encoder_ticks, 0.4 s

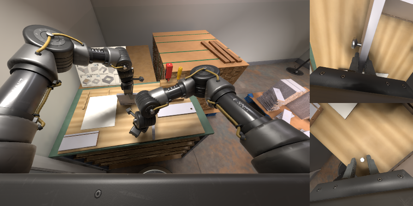R joints 82 -6 -103 109 -66 -29 137, 376 110 940, 17 33 -93, 89 -46 0, 32. L joints 101 12 -126 78 -59 18 -109, 601 162 977, 0 0 -100, -100 -6 0, 16. Torso joints 824. Base. Head 0 52. Camera 126 0 1513, 61 0 -79, 0 -100 0
2978,1974,872,3283,1299,1721,3607,32,3197,2180,618,2930,1375,2248,803,16,824,0,0,2048,2048,2640

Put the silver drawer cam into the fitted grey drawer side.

2959,1975,860,3273,1310,1705,3591,32,3198,2181,618,2932,1375,2248,803,0,824,0,0,2048,2048,2640
